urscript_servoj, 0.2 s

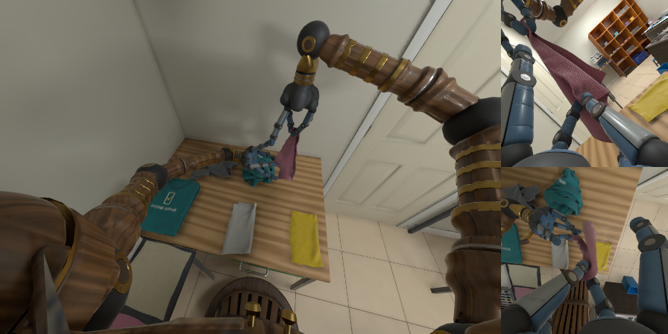R joints 28 96 -77 96 98 -102 -162, 674 -47 1273, 0 0 -100, -62 -78 0, 0, tips 0 -4 181, 115 0 177, -8 12 181, -116 0 177. L joints 38 60 -101 63 -6 78 155, 683 5 1060, -25 -95 20, -97 25 1, 0, tips 0 5 182, 126 0 173, 0 -14 182, -115 0 177. Torso joints 431. Base. Head 11 49. Camera 116 15 1673, 64 12 -76, 18 -98 0
servoj([0.4856, 1.6748, -1.3385, 1.6828, 1.7017, -1.7874, -2.8202]) # right
rq_move(255) # right
set_thumb([0.000, -0.004, 0.181]) # right
set_index([0.115, 0.000, 0.177]) # right
set_middle([-0.008, 0.012, 0.181]) # right
set_ring([-0.116, 0.000, 0.177]) # right
servoj([0.6548, 1.0514, -1.7653, 1.0922, -0.0962, 1.3627, 2.6980]) # left
rq_move(255) # left
set_thumb([0.000, 0.005, 0.182]) # left
set_index([0.126, 0.000, 0.173]) # left
set_middle([0.000, -0.014, 0.182]) # left
set_ring([-0.115, 0.000, 0.177]) # left
set_torso([0.431])
set_base([0.000, 0.000, 0.0000])
set_head([0.1845, 0.8549])

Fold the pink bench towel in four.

servoj([0.5088, 1.6775, -1.3492, 1.6746, 1.7022, -1.7783, -2.7739]) # right
rq_move(254) # right
set_thumb([0.000, 0.010, 0.174]) # right
set_index([0.116, 0.000, 0.177]) # right
set_middle([0.000, -0.010, 0.168]) # right
servoj([0.7712, 1.0484, -1.7943, 1.2690, -0.1174, 1.1427, 2.6951]) # left
set_thumb([0.000, -0.011, 0.173]) # left
set_index([0.128, 0.000, 0.172]) # left
set_middle([0.000, 0.010, 0.168]) # left
set_ring([-0.116, 0.000, 0.176]) # left
set_base([0.000, 0.000, 0.0001])
